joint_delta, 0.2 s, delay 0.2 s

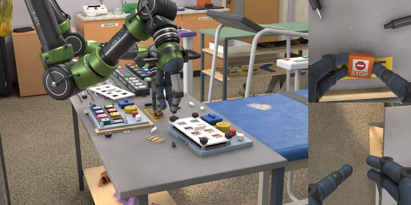R joints 41 10 121 -28 -100 -146, 378 -547 1074, 0 0 -100, -4 100 0, 20, tips 0 -19 145, 12 18 147, -12 18 147. L joints -4 20 64 38 -90 80, 566 122 825, 0 2 -100, -20 -98 -2, 32, tips 0 26 145, 12 -23 146, -12 -23 147. Torso joints 722. Base. Camera 48 -1457 1387, 29 91 -30, 95 -31 -3

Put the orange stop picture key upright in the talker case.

R501499501501500499501t500500500i500500500m500500500 L476404734507430633485t500491498i500506499m500506498 B500500500
